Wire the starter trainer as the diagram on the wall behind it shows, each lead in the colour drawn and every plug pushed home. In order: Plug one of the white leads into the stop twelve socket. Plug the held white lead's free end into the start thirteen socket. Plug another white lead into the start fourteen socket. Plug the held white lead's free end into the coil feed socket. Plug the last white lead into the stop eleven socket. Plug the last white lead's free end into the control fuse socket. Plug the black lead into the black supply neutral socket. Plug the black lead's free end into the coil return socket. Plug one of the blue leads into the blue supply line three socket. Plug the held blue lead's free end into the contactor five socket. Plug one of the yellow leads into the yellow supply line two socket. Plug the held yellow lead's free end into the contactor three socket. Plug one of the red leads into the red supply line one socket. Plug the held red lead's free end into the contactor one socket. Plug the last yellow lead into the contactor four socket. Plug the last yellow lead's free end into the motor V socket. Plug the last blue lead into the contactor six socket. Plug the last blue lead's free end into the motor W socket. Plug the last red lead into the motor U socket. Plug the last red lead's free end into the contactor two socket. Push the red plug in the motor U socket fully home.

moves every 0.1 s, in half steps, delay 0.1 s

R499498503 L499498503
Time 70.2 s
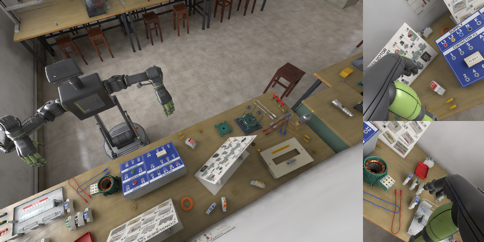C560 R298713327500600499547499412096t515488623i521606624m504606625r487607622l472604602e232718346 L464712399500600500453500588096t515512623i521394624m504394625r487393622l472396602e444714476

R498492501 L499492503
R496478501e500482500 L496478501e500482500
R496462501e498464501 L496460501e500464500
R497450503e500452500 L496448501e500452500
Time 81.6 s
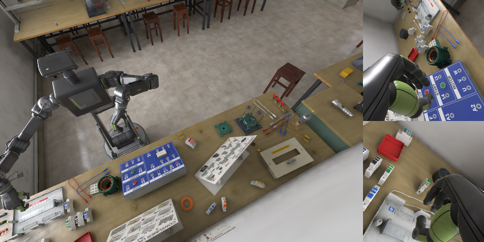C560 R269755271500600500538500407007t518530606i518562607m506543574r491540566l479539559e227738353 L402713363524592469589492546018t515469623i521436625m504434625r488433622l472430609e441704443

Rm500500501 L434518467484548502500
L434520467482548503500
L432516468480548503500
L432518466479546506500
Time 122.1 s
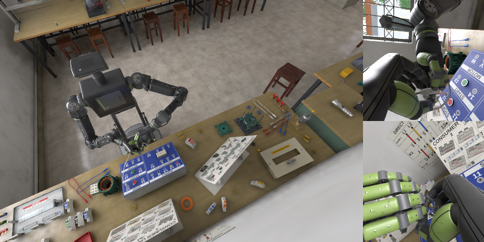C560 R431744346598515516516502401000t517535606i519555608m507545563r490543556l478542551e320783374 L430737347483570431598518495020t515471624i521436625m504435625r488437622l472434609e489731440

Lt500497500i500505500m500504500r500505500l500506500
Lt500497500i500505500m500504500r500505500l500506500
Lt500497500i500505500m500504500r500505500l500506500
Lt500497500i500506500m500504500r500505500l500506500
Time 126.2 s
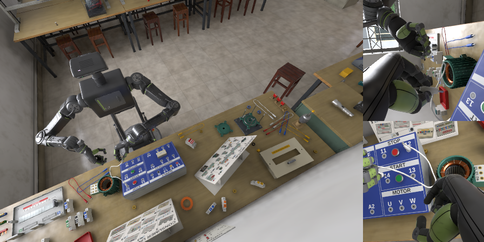C560 R361763338568565533516532406012t517528606i517566607m507544574r490540566l479539560e253741371 L394751328487565425599504486001t515460623i521440626m504448625r487450622l472448609e474736411

R478506500495494498500e464432518 L497516493497500499500t502488496i500511496m500503498
R478508500497496497500 L495516493
R474508499497496497500 L493514492497502497500i499512496m501502499
R471508498497496497500 L493516492
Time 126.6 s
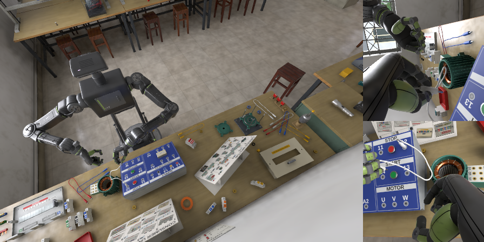C560 R356765338568565535521529406012t517528606i517566607m507544574r490540566l479539560e246726375 L393755325488564424599502486000t514460623i522441626m504449624r487451622l472448609e472737410

R473506497497496497500 L493516492497502497500
R476506498494496496500e518330480 L495516493
R477510502493494494500e558308461 L497518493499500496500
R474512499492492490500e585328453 L498524490497502497500
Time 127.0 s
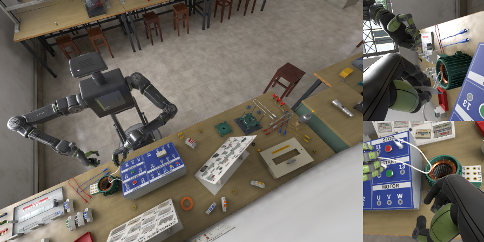C560 R349767337568564535525525406012t517528606i517566607m507544574r490540566l479539560e250693371 L391759323488563423599500484000t514460623i521440626m504448624r487451622l472448609e470739408

R469510497491490486500e584386457 L499526487497502497500
R466508494488492485500e554446473 L499528487497502497500
R468510501489490487500e520490486 L498526488497502497500
R462514502487488483500e496518491 L498530488497502497500
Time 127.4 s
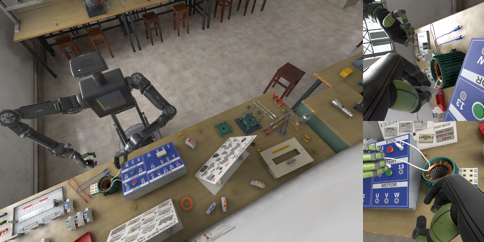C560 R343770337571560536533517407012t517528606i517566607m507544574r490540566l479539560e262678365 L391765320488562422598497483000t514460623i521440626m504448624r487451622l472448609e468742407

R451522499481482473500e481550488 L503538484
R449526500480480469500e474564488 L505536485497500497500
R469516503487488482500 L503522492
Lt504488496m500501500
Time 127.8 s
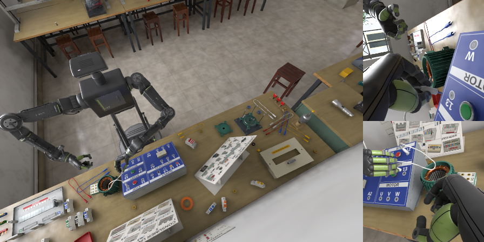C560 R333775336577551539546499411012t517528606i517566607m507544574r490540566l479539560e258688363 L391773316489561421598494482000t514460623i521440626m504448624r487451622l472448609e465745407

hold
hold
hold
R500498500
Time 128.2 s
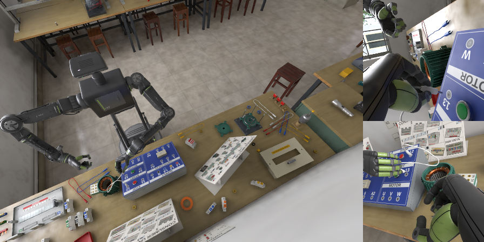C560 R333774337577551538546497411012t517528606i517566607m507544574r490540566l479539560e258688363 L391773316489561421598494482000t514460623i521440626m504448625r487451622l472448609e465745407

R502498499 L501496502
L503496503
hold
hold
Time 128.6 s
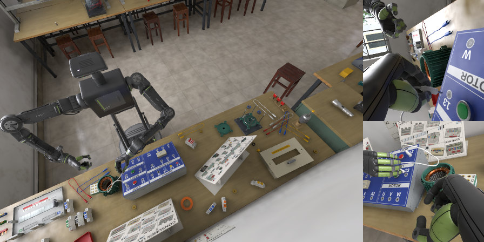C560 R333775336577551538546497411012t517528606i517566607m507544574r490540566l479539560e258688363 L391773316489561421598494482000t514460623i521440626m504448625r487451622l472448609e466745407

hold
L504500500511498502500
L509502496522498502500
L511502494520498501500
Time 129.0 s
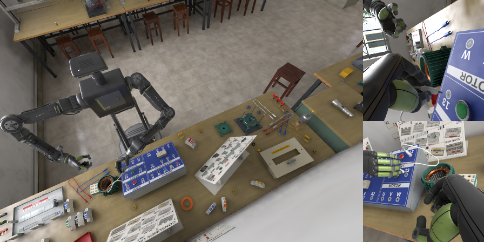C560 R334775336577551538546497411012t517528606i517566607m507544574r490540566l479539560e258688363 L392773316489565425598496483000t515460623i521440626m504448625r487451622l472448609e465744406

L507504497513498501500
L504504499
L504504499
hold
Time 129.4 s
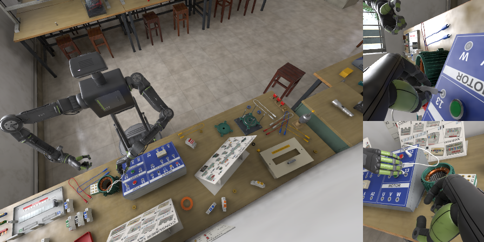C560 R334775336577551538546497411012t517528606i517566607m507544574r490540566l479539560e258688363 L393775315489571430599498483000t515460623i521440626m504448625r487451622l472448609e463743404

hold
hold
hold
hold
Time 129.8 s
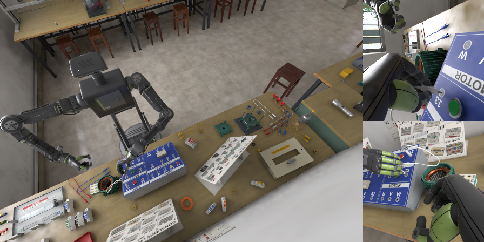C560 R334775336577551538546497411012t517528606i517566607m507544574r490540566l479539560e258688363 L393775315489571430599498483000t515459623i521440626m504448625r487451622l472448609e463743404

L501498504
hold
hold
hold
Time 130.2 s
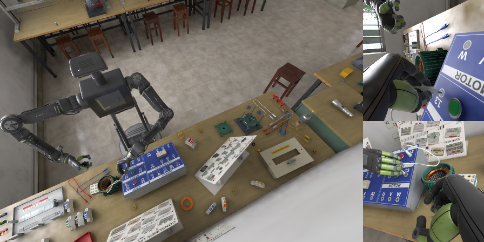C560 R334775336577551538546497411012t517528606i517566607m507544574r490540566l479539560e258688363 L393775315489571430599498483000t515459623i521440626m504448625r487451622l472448609e464743404

L504506500
L507512497502500499500
L509518495t504487495i499514495
L508522493t504485494i499515495
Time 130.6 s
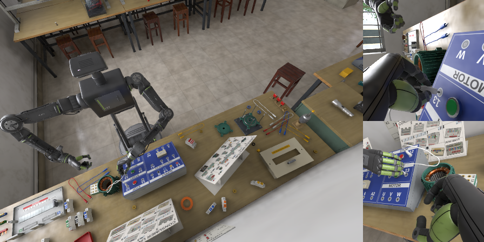C560 R333774336577551538546497411012t517528606i517566607m507544574r490540566l479539560e258688363 L394777315489571431599498483000t515459623i521440626m504448625r487451622l472448609e463744404

L508520493t504484493i499516494m500502499
L510520492t503483493m500505498l500501500
L510520492
L510520492
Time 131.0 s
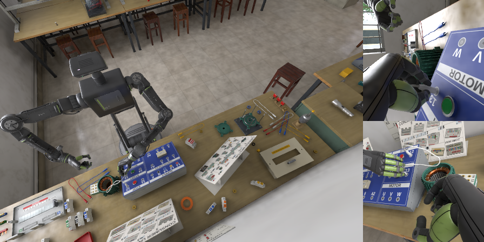C560 R333774336577551538546497411012t517528606i517566607m507544574r490540566l479539560e258688363 L395779314489571431599499483000t513457622i523439626m504448625r487451622l472448609e462745404

L510514492
L510514492
L506516493
L505520496
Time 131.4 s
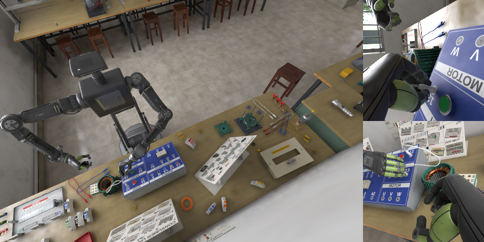C560 R333774337577551538546497411012t517528606i517566607m507544574r490540566l479539560e258688363 L395779313488571431598499483000t513456622i523439626m503448625r487451622l472449609e462746404

hold
L507518495
L502508499
L498498505
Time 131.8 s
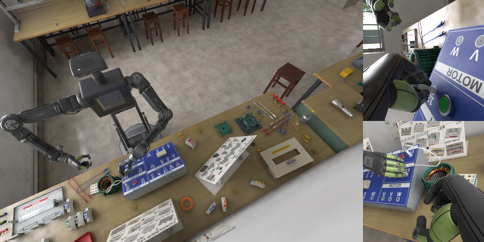C560 R333774336577551538546497411012t517528606i517566607m507544574r490540566l479539560e258688363 L395779313489571431599499483000t513456622i523439626m503448625r487451622l472449609e462746404

L498496505
hold
hold
hold
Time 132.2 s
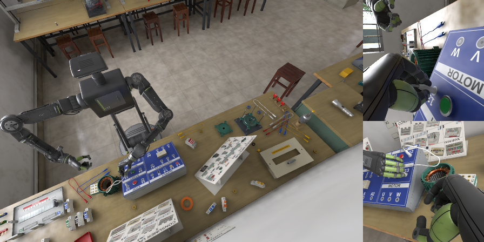C560 R334775336577551538546497411012t517528606i517566607m507544574r490540566l479539560e258688363 L394779314490572431599498483000t513456622i523440626m503449625r487451622l472449609e462745404

Lt504488496i498514496m501504498
Lt503495498i498509497m501499499r500496500l499496500
Lt502507500i499501498m500491500r500492500l499489501
Lt502515502i499494499m500489500r500481501l500486500
Lt502516502i499494499m500490500r500486500
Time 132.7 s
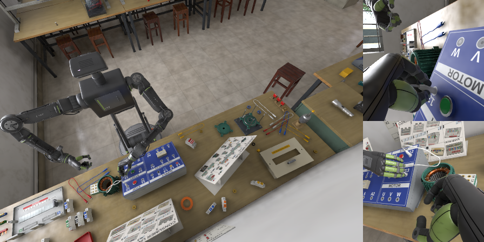C560 R334775336577551538546497411012t517528606i517566607m507544574r490540566l479539560e258688363 L394779314490572431599498483003t514460622i522438626m504445624r487445622l471442610e462745404

Li499494500m500487501l501494499
Li499498500m500493501r500498499l500495500
Lt500501500m500497500r500499500l500496500
L500494504m500501500
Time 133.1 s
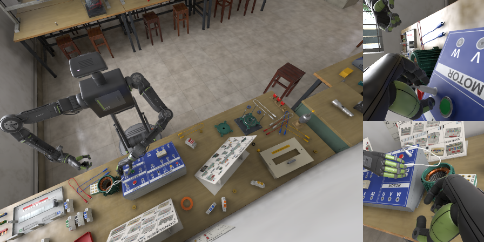C560 R333775336577551538546497411012t517528606i517566607m507544574r490540566l479539560e258688363 L394779314490572431599498483026t515473624i521432626m504432625r487433622l472433609e462745404

L499480520
L497462537
L494450552e532474516
L486446559e531470514
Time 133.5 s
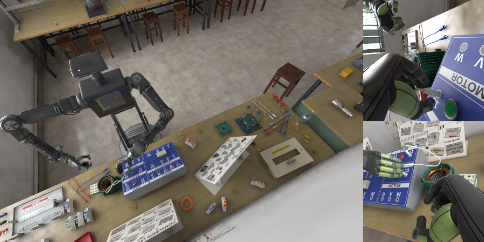C560 R334775336577551538546497411012t517528606i517566607m507544574r490540566l479539560e258688363 L394774319490571431599498483025t515473624i521433625m504433625r487433622l472430609e467742407

L481442563
L478446562
L487464539
L497488514503502501500
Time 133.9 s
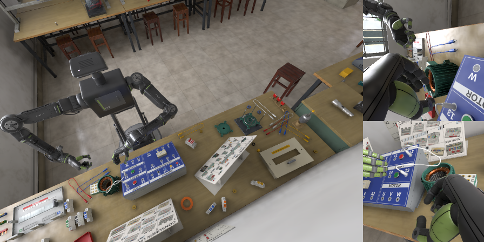C560 R334775336577551538546497411012t517528606i517566607m507544574r490540566l479539560e258688363 L389762331490571430599498484025t515473624i521433625m504433625r487433622l472430609e471737409

L501498502
L501498502500500500500
hold
hold
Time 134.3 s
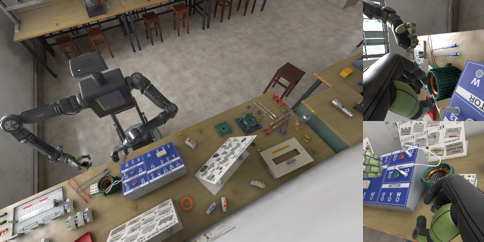C560 R334775336577551538546497411012t517528606i517566607m507544574r490540566l479539560e258688363 L389762331490572431599498483025t515473624i521433625m504433625r487433622l472430609e471737409

hold
R500498500498500501500
R499498492494500502500
R497500480488502507500
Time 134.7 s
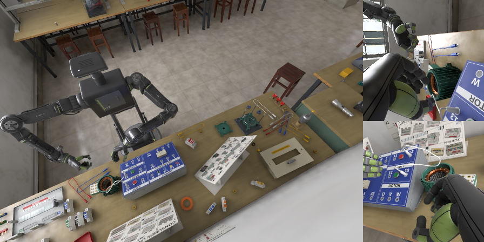C560 R333775335577552537546496411012t517528606i517566607m507544574r490540566l479539560e258688363 L389762331490572431599498483025t515473624i521433625m504433625r487433622l472430609e471737409

R494502466481506512500 L501498502
R490502452476508516500e482514515
R486500441470510518500e477520519
R479498429467512521500e474522523
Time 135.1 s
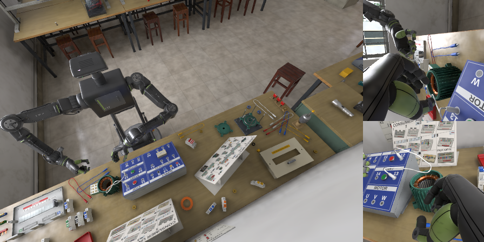C560 R331776324572565523542485411012t517528606i517566607m507544574r490540566l479539560e254690366 L389762331490572431599498483025t515473624i521433625m504433625r487433622l472430609e471737409

R472494421465514526500e476524522
R467490412463516531500e473530525
R461484408463516533500e474538523
R454478406466518534500e477544519
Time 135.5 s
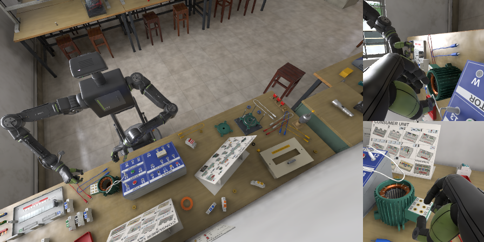C560 R323775304557582497538470413012t517528606i517566607m507544574r490540566l479539560e249696371 L389762331490572431599498483025t515473624i521433625m504433625r487433622l472430609e471737409

R446474409470520535500
R440470416476520537500
R439466423480518538500e483562517
R438466433486516537500e490566508
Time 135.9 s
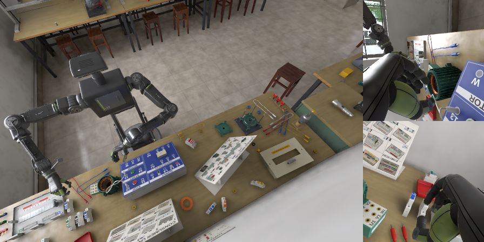C560 R310770284532591474536463414012t517528606i517566607m507544574r490540566l479539560e245706375 L389762331490572431599498483025t515473624i521433625m504433625r487433622l472430609e471737409

R443468447496512534500
R448468460501508532500
R454474475507502529500
R465474487512496525500
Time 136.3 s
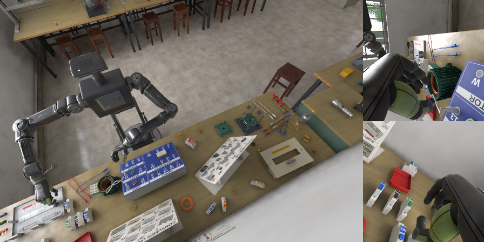C560 R297764274508596473539472412012t517528606i517566607m507544574r490540566l479539560e246721374 L389762331490572431599498483025t515473624i521433625m504433625r487433622l472430609e471737409

R478474500515488522500e521552477
R491476510517482517500e526550473
R501476519518474514500e531546469
R509472524517468511500e536542465
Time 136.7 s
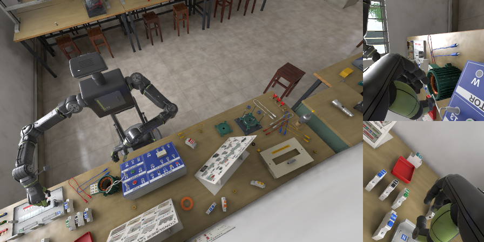C560 R294760275499599484550487414012t517528606i517566607m507544574r490540566l479539560e249728370 L389762331490572431599498483025t515473624i521433625m504433625r487433622l472430609e471737409

R517472528515464507500e538536464
R522472530515460505500e540528464
R523470532512458504500e540522464
R523468532509460501500e536514465
